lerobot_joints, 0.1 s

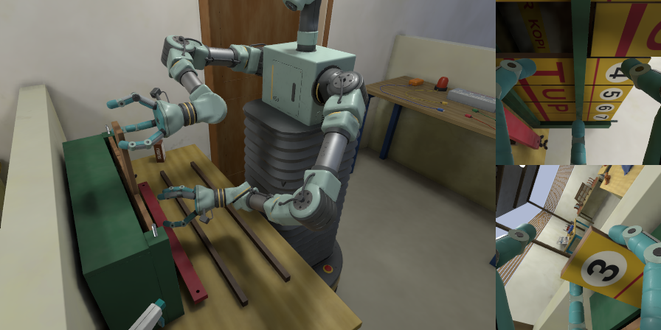R joints 104 -1 -109 97 52 -115 -30, 655 76 460, 100 -2 0, 0 2 -100, 86, tips 0 -59 147, 43 21 149, -41 20 148. L joints 56 33 -103 105 -29 -74 -17, 580 49 175, 92 -38 0, 19 46 87, 102, tips 0 59 146, 51 -30 147, -51 -30 147. Torso joints 333. Base. Camera 729 764 764, -44 -71 -55, -85 53 0
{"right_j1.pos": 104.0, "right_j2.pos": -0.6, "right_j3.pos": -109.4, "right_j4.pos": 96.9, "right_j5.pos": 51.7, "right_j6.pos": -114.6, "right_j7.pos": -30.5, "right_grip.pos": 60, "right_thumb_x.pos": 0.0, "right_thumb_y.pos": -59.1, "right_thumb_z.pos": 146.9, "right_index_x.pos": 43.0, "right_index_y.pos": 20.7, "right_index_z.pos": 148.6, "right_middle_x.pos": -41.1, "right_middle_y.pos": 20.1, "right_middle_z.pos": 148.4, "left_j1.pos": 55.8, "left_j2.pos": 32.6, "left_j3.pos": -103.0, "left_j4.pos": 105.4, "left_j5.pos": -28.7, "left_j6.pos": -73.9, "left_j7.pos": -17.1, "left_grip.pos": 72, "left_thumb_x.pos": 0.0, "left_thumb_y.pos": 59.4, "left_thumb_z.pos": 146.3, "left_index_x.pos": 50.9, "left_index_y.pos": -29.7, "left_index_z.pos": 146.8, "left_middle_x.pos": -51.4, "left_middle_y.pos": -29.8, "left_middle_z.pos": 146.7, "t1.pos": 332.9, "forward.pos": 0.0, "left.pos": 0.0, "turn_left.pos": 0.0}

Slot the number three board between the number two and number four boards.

{"right_j1.pos": 102.7, "right_j2.pos": -0.6, "right_j3.pos": -109.9, "right_j4.pos": 97.2, "right_j5.pos": 50.9, "right_j6.pos": -115.7, "right_j7.pos": -29.4, "right_grip.pos": 50, "right_thumb_x.pos": 0.0, "right_thumb_y.pos": -59.6, "right_thumb_z.pos": 146.9, "right_index_x.pos": 27.8, "right_index_y.pos": 16.2, "right_index_z.pos": 146.6, "right_middle_x.pos": -25.5, "right_middle_y.pos": 15.0, "right_middle_z.pos": 146.0, "left_j1.pos": 55.8, "left_j2.pos": 32.6, "left_j3.pos": -103.0, "left_j4.pos": 105.4, "left_j5.pos": -28.7, "left_j6.pos": -73.9, "left_j7.pos": -17.1, "left_grip.pos": 72, "left_thumb_x.pos": 0.0, "left_thumb_y.pos": 59.6, "left_thumb_z.pos": 146.4, "left_index_x.pos": 50.8, "left_index_y.pos": -29.7, "left_index_z.pos": 146.8, "left_middle_x.pos": -51.3, "left_middle_y.pos": -29.7, "left_middle_z.pos": 146.8, "t1.pos": 332.9, "forward.pos": 0.1, "left.pos": 0.0, "turn_left.pos": 0.0}
